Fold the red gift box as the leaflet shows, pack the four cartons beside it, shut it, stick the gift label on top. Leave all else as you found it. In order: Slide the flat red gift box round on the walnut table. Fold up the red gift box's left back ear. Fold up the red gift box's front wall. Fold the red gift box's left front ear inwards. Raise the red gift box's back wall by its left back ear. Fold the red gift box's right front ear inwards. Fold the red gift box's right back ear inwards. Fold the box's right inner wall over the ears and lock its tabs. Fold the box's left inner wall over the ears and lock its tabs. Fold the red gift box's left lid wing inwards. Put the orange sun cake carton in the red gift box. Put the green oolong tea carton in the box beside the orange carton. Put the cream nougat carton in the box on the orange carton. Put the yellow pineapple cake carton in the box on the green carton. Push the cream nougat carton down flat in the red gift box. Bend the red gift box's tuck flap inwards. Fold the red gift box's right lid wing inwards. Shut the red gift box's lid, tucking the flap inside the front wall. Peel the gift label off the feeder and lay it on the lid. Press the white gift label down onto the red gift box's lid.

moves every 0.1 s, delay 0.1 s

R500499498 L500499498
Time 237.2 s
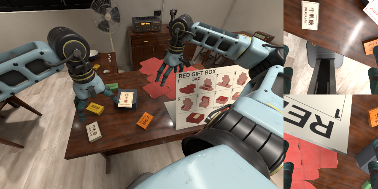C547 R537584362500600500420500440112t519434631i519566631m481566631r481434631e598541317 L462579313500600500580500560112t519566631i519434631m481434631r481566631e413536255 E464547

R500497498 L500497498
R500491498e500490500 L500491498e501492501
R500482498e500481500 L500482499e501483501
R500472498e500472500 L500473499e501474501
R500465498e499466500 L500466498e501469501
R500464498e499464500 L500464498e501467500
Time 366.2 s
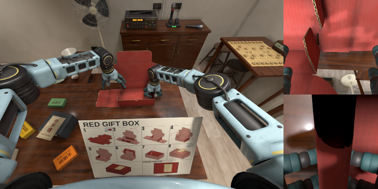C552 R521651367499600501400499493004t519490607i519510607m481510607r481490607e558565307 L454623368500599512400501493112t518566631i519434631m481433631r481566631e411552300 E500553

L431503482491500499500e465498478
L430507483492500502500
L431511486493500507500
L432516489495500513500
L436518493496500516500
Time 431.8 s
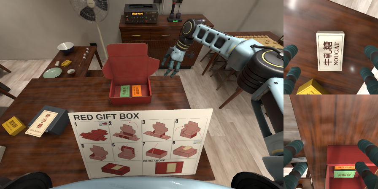C552 R539600376469595497507500400074t518455631i519545631m481545631r481455631e581544306 L346615264500600500406500466086t519551631i519449631m481448632r481552631e388561200 E500553

L499535513t500495500i500505500m500504500r500496500e494505511
L500535508t500495500i500505500m500504500r500496500e495506510
L500531504t500495500i500506500r500496500e498507506
L501521500t500495500i500505500m500504500r500496500
L501511499t500495500i500505500m500504500r500496500
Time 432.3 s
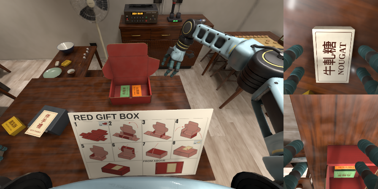C552 R539600376469595497507500400074t518455631i519545631m481545631r481455631e581544305 L345628267500600499406500466072t519544631i519456631m481452631r481547631e387563204 E500553

Lt500495500i500505500r500495500
Lt500495500i500505500m500504500
Lt500495500i500505500m500504500r500495500
Lt500495500i500505500m500504500r500495500
Lt500495500i500505500m500504500r500495500
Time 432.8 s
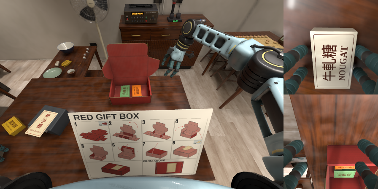C552 R539600376469595497507500400074t518455631i519545631m481545631r481455631e581544305 L345629267500600500406500466058t519537631i519462631m481458631r481541631e387563204 E500553

Lt500495500i500505500m500504500r500495500
Lt500495500i500505500m500504500r500495500
Lt500499500i500505500m500504500r500495500
Lt500501500i500500501m500505500r500495500
Li500499500r500495500
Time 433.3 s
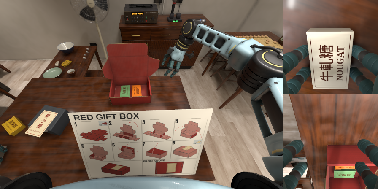C552 R539600376469595497507500400074t518455631i519545631m481545631r481455631e581544305 L345629267500600500406500466053t519534631i519465631m481463631r481535631e387563204 E500553

Lm500505500r500499500
Lm500505500
Lt500497499i500504499m500504499r500496499
Lt500493499i500511498m500510498r500489498
Lt500489498i500517497m500516496r500482496
Lt500489498i500518497m500518496r500481496
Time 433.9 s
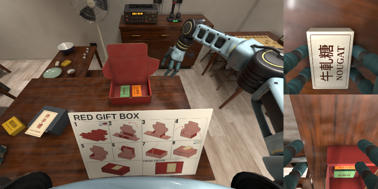C552 R539600376469595497507500400074t518455631i519545631m481545631r481455631e581544305 L345629267500600500406500466050t519533631i519466631m481466631r481533631e387563204 E500553

L501498500
Li500516497
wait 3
Le496484501
Le493470503
Le490459507
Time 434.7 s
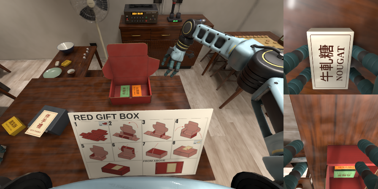C552 R539600376469595497507500400074t518455631i519545631m481545631r481455631e581544305 L345629267500600500406500466049t519532630i519467631m481467631r481532631e386559204 E500553

Re499501500 L502499499e491456509
Le493456512
Le493458516
Le495460517
Le496461520
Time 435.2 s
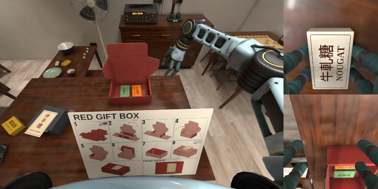C552 R539600376469595497507500400074t518455631i519545631m481545631r481455631e581544305 L345629267500600500406500466049t519532630i519467631m481467631r481532631e383542208 E500553

Le497464522
Le498467523
Le499469525
Le500470527
Le501472529
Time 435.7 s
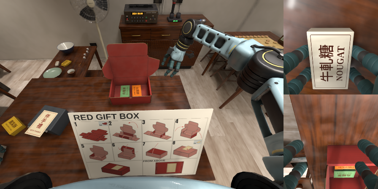C552 R539600376469595497507500400074t518455631i519545631m481545631r481455631e581544305 L345629267500600500406500466049t519532630i519467631m481467631r481532631e382529217 E500553

Le501475530
Le502477531
Le503478532
Le504481532
hold
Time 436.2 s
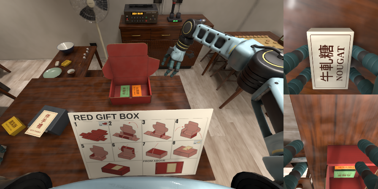C552 R539600376469595498507500400074t518455631i519545631m481545631r481455631e581544305 L345629267500600500406500466049t519532630i519467631m481467631r481532631e383519229 E500553

hold
hold
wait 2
L501499499
hold
Le498504495
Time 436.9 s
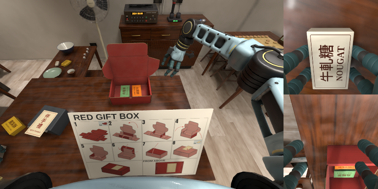C552 R539600376469595497507500400074t518455631i519545631m481545631r481455631e581544305 L345629267500600500406500466049t519532630i519467631m481467631r481532631e384517232 E500553

Le497509486
Le496515478
Le496520473
Le496523472
Le496525474
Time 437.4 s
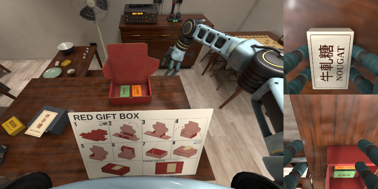C552 R539600376469595497507500400074t518455631i519545631m481545631r481455631e581544305 L345629267500600500406500466049t519532630i519467631m481467631r481532631e383522224 E500553

Le497527474
Le498528475
Le499530477
Le500530479
Le501532480
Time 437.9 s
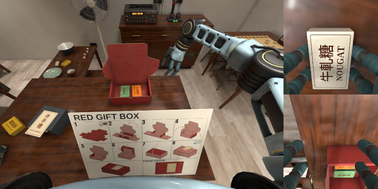C552 R539600376469595497507500400074t518455631i519545631m481545631r481455631e581544305 L345629267500600500406500466049t519532630i519467631m481467631r481532631e382533213 E500553

Le502534481
L501498499e503537482
L501486499e504526485
L501470499e505514487
L501453500
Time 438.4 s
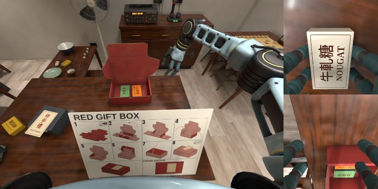C552 R539600376469595497507500400074t518455631i519545631m481545631r481455631e581544305 L345626267500600500406500466049t519532630i519467631m481467631r481532631e384545206 E500553

L501441499
L503435500
L505434502
L518447510
L534465519500502499500
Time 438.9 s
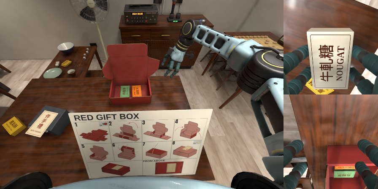C552 R539601376469595497507500400074t518455631i519545631m481545631r481455631e581545305 L347602268499600500406499465049t519532630i519467631m481467631r481532631e386542202 E500553

L548482528500503499500e497500505
L556492532500504499500
L559497534
L561499534500503499500
L561500534500503499500
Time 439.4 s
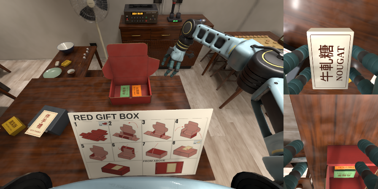C552 R539600376469595497507500400074t518455631i519545631m481545631r481455631e581544305 L367598281499600500405499469049t519532630i519467631m481467631r481532631e384541206 E500553

L561500534500504499500
L561500534500504499500
L561500534500504499500
L561501534
L561501533501503499500
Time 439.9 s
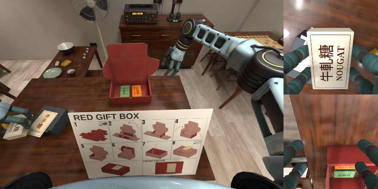C552 R539600376469595497507500400074t518455631i519545631m481545631r481455631e581544305 L390598295499600499404499473049t519532630i519467631m481467631r481532631e379542219 E500553

L562500533501504499500
L561500533501504499500
L561500533500504499500
L561500534500503499500
L561500534500503499500
